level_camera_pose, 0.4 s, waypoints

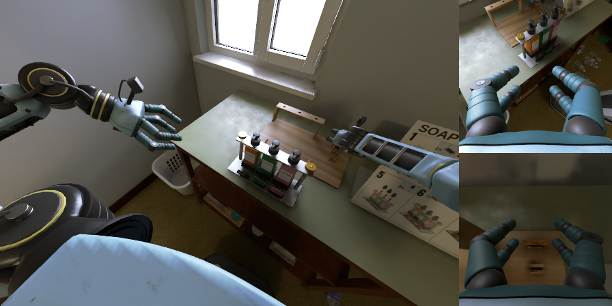R 488 481 468, 47 63 61, 79 0 -61, 57, tips 18 -37 131, 19 37 131, -19 37 131, -19 -37 131. L -148 283 303, 75 64 16, 22 -1 -98, 49, tips 18 33 131, 19 -32 131, -19 -33 131, -19 33 131. Base. Camera 534, 0 77 64, 100 0 0
R622620367547563561579500439057t500500500i500500500m500500500r500500500 L463571326575564516522499402049t500500500i500500500m500500500r500500500 B500500500

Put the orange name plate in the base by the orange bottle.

R622621367547563562579500439051t500505500i500495500m500495500r500505500 L463571326575564516522499402050t500500499i500499499m500499500
